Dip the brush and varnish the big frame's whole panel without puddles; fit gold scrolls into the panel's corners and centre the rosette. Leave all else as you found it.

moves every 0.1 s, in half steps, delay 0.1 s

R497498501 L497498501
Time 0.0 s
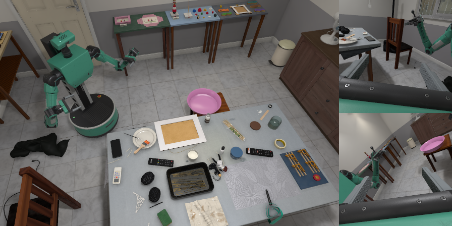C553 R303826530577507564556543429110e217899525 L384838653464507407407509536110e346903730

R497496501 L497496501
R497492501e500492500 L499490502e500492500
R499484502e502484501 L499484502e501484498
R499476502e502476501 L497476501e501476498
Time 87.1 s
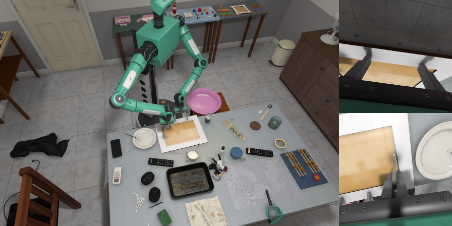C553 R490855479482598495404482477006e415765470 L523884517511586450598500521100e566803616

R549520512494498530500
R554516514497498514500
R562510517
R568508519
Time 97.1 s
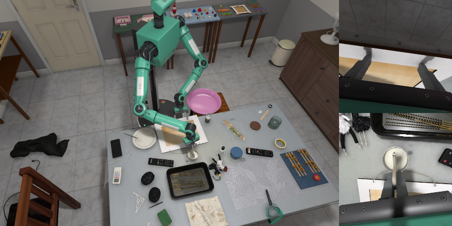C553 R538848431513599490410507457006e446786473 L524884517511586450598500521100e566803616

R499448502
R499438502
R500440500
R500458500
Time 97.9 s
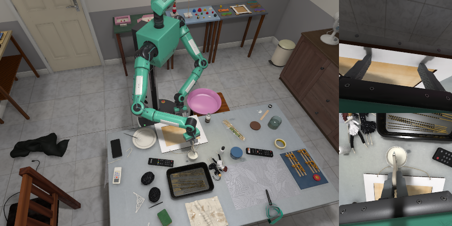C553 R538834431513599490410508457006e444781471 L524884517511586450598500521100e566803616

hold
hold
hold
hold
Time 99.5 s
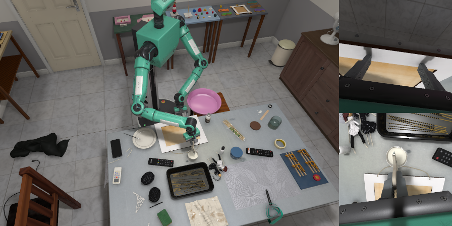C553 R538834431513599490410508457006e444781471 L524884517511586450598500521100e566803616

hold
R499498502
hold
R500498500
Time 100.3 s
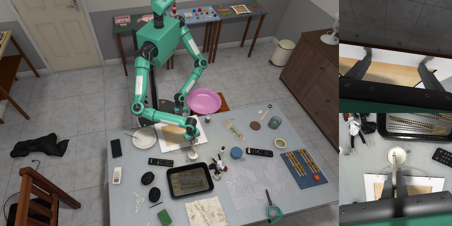C553 R538833431513599490410508457006e444781471 L524884517511586450598500521100e566803616

R500496500
R502496507
R505496535503502497500
R506496570506504496500
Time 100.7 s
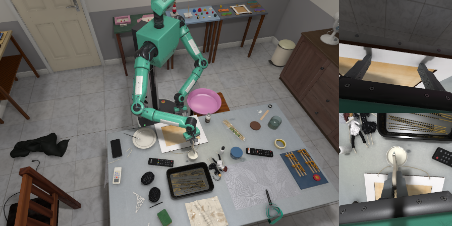C553 R538833434514599491410509458006e443781471 L524884517511586450598500521100e566803616

R508494596508506494500
R509494611509506492500
R509494615509506492500
R509494615511506493500
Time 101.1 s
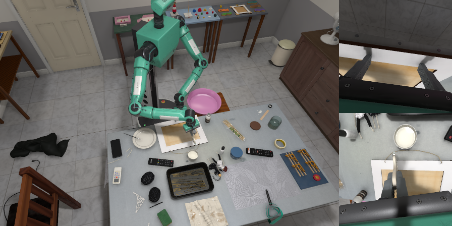C553 R540831455518598495409515462006e438783472 L524884517511586450598500521100e566803616

R511494616511506493500
R511494616511506493500
R509494615511506493500
R509500611511506493500
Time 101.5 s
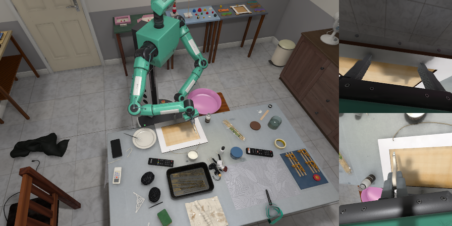C553 R542830479523597501408523468006e437787475 L524884517511586450598500521100e566803616

R507520597509506492500
R504544580509506492500
R501574559509506492500
R499592540509506492500
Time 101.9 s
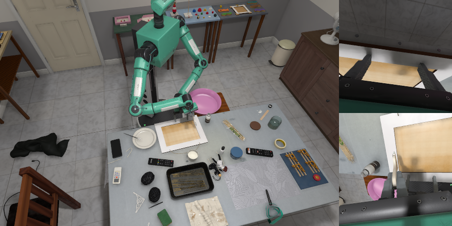C553 R543839496529596506408529474006e436795480 L524884517511586450598500521100e566803616

R497582527506504494500
R497558516503504497500
R499528508501502498500
R501510504
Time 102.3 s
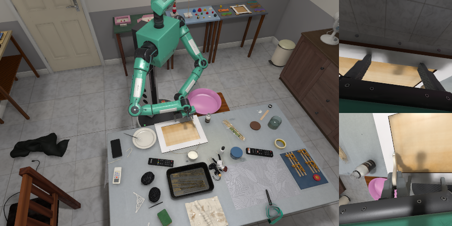C553 R543852500532595508408533477006e433800484 L524884517511586450598500521100e566803616

hold
hold
R499516504
R494532506
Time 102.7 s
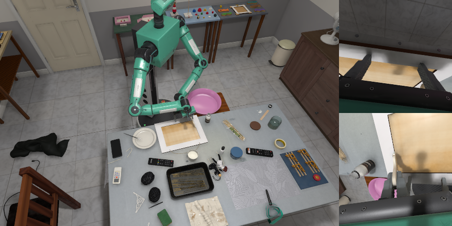C553 R543853500532594508408533477006e433800484 L524884517511586450598500521100e566803616

R480532502
R466516495
R447510488
R433508486
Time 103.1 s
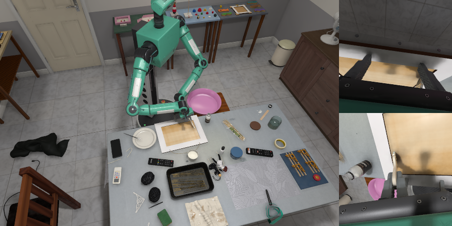C553 R537857500535593509409536478006e426798484 L524884517511586450598500521100e566803616

R428508482
R426508481
R425508483
R425508483
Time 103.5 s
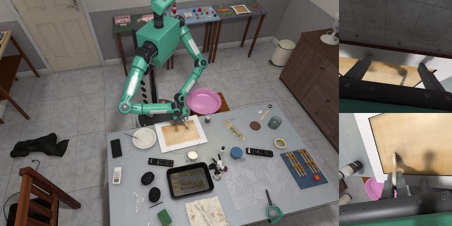C553 R523857496536593509410537478006e413787482 L523884517511586450598500521100e566803616

R425508483
R425508483
R425506483
R425506483
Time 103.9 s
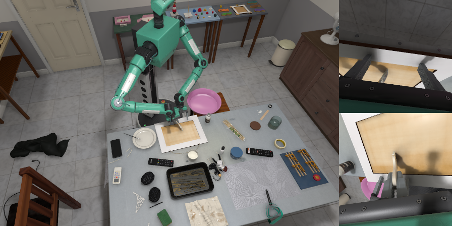C553 R509857493536593509410537477006e404773479 L523884517511586450598500521100e566803616

R424508482
R425508483
R425508483
R424506482
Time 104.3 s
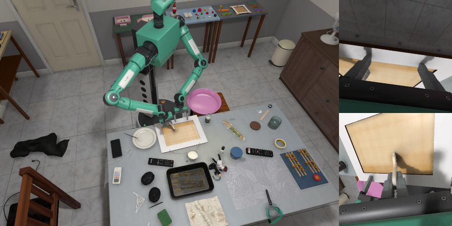C553 R496857490536593509410537477006e400755475 L523884517511586450598500521100e566803616

R422506482
R424506482
R424508482499502510500
R425506483
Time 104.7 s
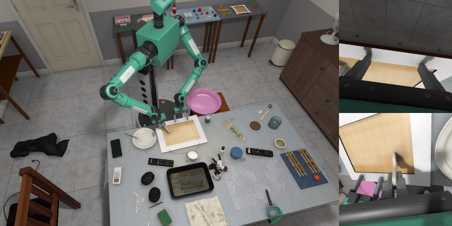C553 R482857486536593509410537477006e403735472 L523884517511586450598500521100e566803616

R434506484
R447506488
R467506493
hold
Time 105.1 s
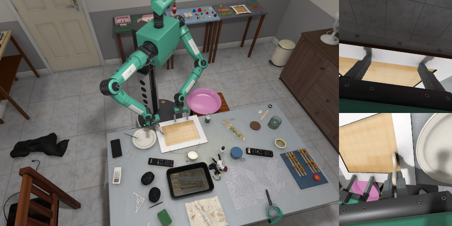C553 R473857484535593509410536477006e406727471 L523884517511586450598500521100e566803616

hold
hold
R503504503496500518500
R515502505495500528500
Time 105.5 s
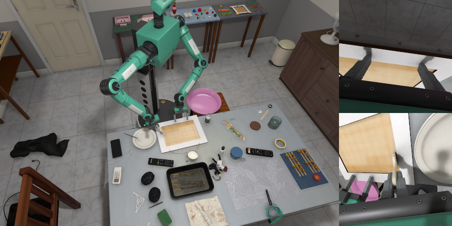C553 R473857484533594508409534477006e406727471 L523884517511586450598500521100e566803616

R526502509492500537500
R533504509490500541500
R537506508490500541500
R539510509491502539500
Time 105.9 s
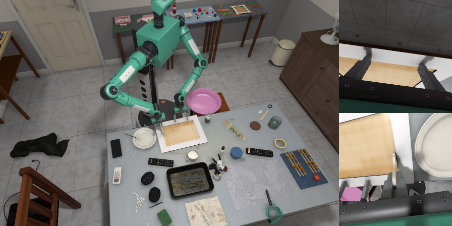C553 R480855485507600501403507475006e400748474 L523884517511586450598500521100e566803616

R545512511492502537500
R551516513492500537500
R551518513492500535500
R551518513494498530500
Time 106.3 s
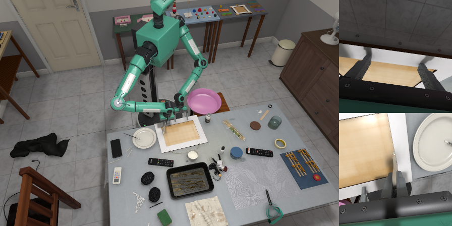C553 R488856487476597494406475477006e411785481 L523884517511586450598500521100e566803616

R552516516497498516500
R555512519
R561508521e550518496
R564508522505500491500e555500483
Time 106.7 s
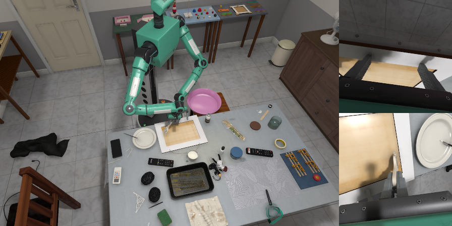C553 R498857490465593490410464478006e426796483 L524884517511586450598500521100e566803616

R569508521e558498484
R569508521e556502490
R569506521e555500493
R569506521504500489500e556498492
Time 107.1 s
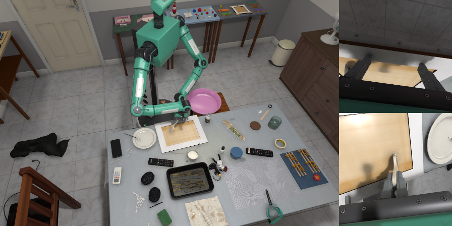C553 R511857494464593491410463478006e440796480 L524884517511586450598500521100e566803616

R569506519e555496493
R569506519e555502500
R569506521e553498499
R566506525e554498502
